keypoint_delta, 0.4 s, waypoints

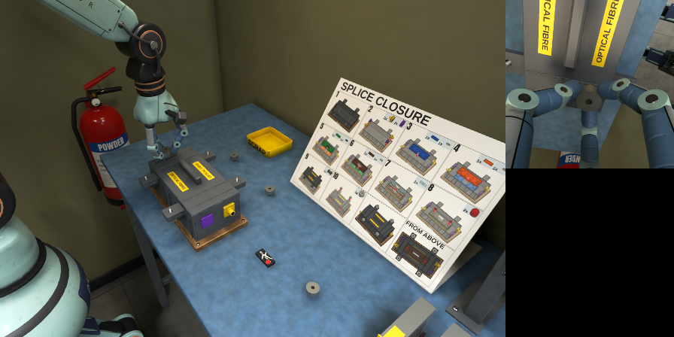R -218 428 650, 0 100 0, -95 0 -33, 20, tips 0 -18 146, 15 9 146, -16 9 146. Base. Camera 581, -1 60 80, 100 2 0

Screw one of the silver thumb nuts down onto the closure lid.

R449524476480500500516499496t500507497i492495496m509494496 B500500500
